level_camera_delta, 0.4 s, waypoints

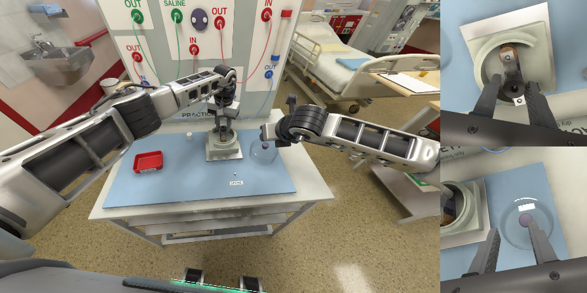R 173 366 373, -6 79 61, 100 0 10, 38. L 12 406 465, 0 100 1, -93 0 37, 35. Base. Head 6 48. Camera 534, 0 75 66, 100 0 0

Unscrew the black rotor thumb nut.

R500500500 L500500500500510500500 B500500500
